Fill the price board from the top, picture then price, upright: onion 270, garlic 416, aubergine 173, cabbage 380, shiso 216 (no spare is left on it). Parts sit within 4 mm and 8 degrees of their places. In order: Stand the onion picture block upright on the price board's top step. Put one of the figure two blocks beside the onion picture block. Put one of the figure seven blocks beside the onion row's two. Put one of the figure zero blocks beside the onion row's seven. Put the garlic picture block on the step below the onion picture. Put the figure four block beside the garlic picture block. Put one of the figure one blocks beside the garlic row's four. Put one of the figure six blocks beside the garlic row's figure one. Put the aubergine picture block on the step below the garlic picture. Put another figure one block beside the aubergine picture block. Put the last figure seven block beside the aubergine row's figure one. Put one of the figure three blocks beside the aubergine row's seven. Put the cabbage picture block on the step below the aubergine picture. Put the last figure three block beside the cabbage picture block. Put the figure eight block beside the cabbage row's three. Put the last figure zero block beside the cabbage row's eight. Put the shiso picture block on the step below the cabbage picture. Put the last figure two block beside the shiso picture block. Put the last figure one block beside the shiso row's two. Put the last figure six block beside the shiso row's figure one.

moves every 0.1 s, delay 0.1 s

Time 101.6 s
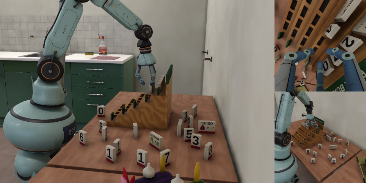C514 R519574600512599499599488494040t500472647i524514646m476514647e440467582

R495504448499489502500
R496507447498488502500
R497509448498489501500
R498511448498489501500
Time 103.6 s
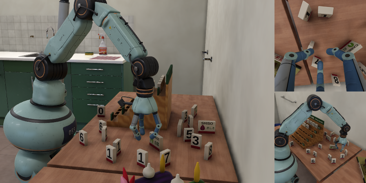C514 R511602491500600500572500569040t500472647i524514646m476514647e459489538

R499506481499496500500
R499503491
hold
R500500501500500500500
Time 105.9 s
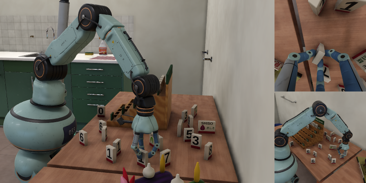C514 R511615486499600499569501572022t500478647i515509647m485509647e463497533

Rt500504499i493496499m507495497
Rt500505499i493496498
Rt500506498i494496497m506496496
Rt500507497i495497496m505496496
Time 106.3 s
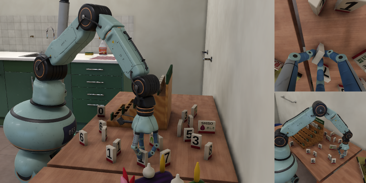C514 R511615486499600499569501572018t500478647i512507647m487508647e463497533

Ri497498496
R500499500
R500492500
R500483501
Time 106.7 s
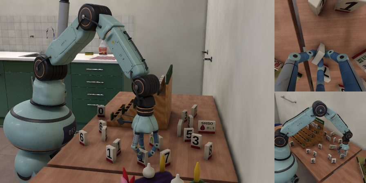C514 R511613486499600499569501572017t500479647i512508645m488508646e463496533

R500476509500502500500
R501473519501505499500
R503472532501508499500
R504472542501510499500
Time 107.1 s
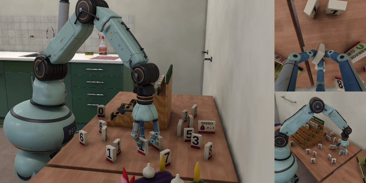C514 R512601496500600500575500566017t500479647i512508645m488508646e459488540

R504472548502511498500
R503473549502511498500
R503475548502511499500
R504476549502511499500
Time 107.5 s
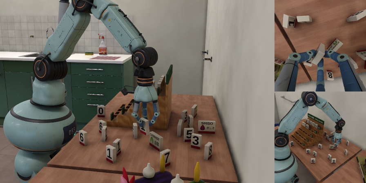C514 R513591514503600501584497554017t500479647i512508645m488508646e453477553

R504476550502511499500
R504477549503511499500
R504478549503512499500
R504479550502512499500
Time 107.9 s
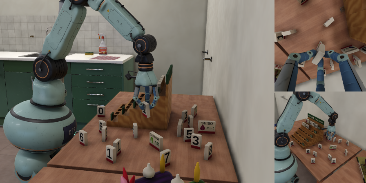C514 R516580539506600503593493536017t500479647i512508645m488508646e446470564

R505479550502511499500
R505480551503511499500
R504481551503511499500
R504483552503512499500
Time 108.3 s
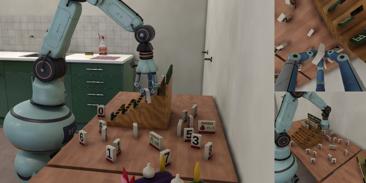C514 R517572559508600504597491522017t500479647i512508645m488508646e439466571

R505486553503512499500
R505489553503512499500
R504493554503512499500
R503499554503512499500
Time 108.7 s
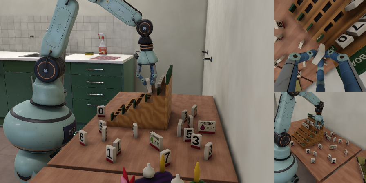C514 R519567582511599506599489503017t500479647i512508645m488508646e436465577

R503505553503512499500
R503510552504512499500
R503514545503510499500
R502517536502508499500
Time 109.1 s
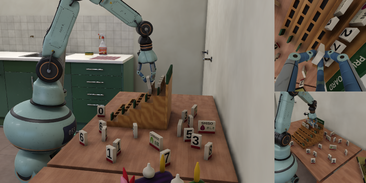C514 R521572606514599507598488484017t500479647i512508645m488508646e439466582

R501518521502505499500
R500516507
R500509500
hold
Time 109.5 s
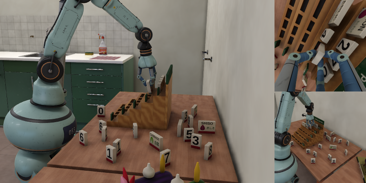C514 R521577610514599508597487481017t500479647i512508645m488508646e443468584

R500500500
hold
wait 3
R501503501499500503500
R501506501498499506500
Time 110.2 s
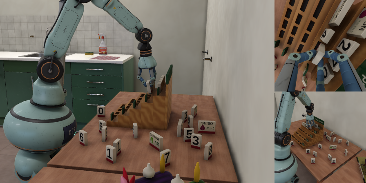C514 R521577610514599508597488481017t500479647i512508645m488508646e444468584

R501507501499499505500
R500507500
R498505499
R497504498
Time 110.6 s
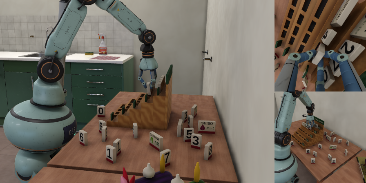C514 R521580610508599507598493482017t500479647i512508645m488508646e447470585

R497504498
R498505498
R501506500497500503500
R503506503495501506500
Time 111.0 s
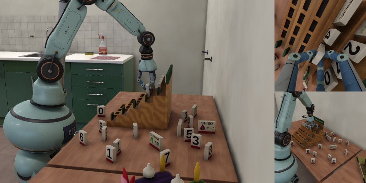C514 R520582609508599507598493482017t500479647i512508645m488508646e448471585

R505506504494501507500
R505505503495500507500
R503504502497500505500
R502502501498500503500
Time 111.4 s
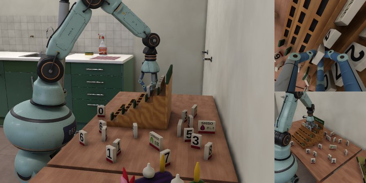C514 R522585610498600499598502482017t500479647i512508645m488508646e455475588

hold
hold
hold
Rt500499500i501500501m499500501
Rt500501500i499500500m501500500
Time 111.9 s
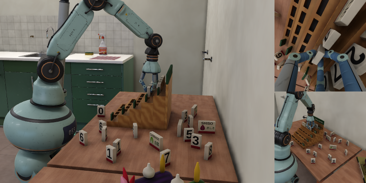C514 R522585610496600498598504482019t500478647i513509646m487509646e456475589

Rt500498500i502501500m498501500
Rt500497500i503502500m497502500
Rt500490500i512506500m488506500
Rt500490500i512506501m487506500
Rt500495500
Ri505502501
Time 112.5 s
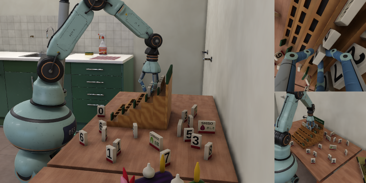C514 R522585610496600498598504482040t500469647i523514646m477514646e456475589

hold
hold
Ri501500500
R499500500
hold
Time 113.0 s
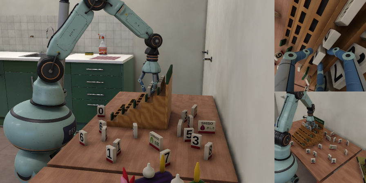C514 R522585610496600498598504482045t500469647i526515647m474515646e455475589

R499499500
R500494500
R500486500
R498482498500499500500
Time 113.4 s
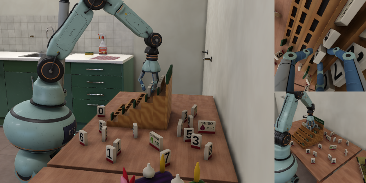C514 R522582610496600498598504482045t500469647i526515647m474515646e454474588

R494481494501498500500
R485485484502495501500
R474492472502491501500
R466498463503488501500
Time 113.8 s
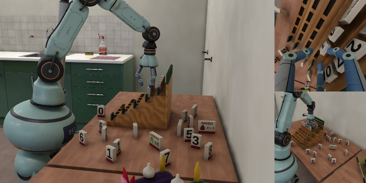C514 R514576602496600500600504492045t500469647i526515647m474515646e446469584

R463503460503487501500
R463508459503486501500
R464511459503486501500
R465513460503487502500
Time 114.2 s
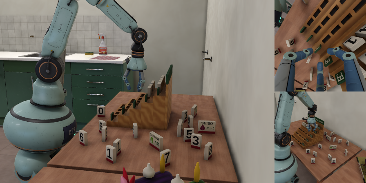C514 R499579586494600504599505510045t500469647i526515647m474515646e434464577

R465514461503487502500
R465515460502487501500
R466515461502487501500
R466515462503487501500
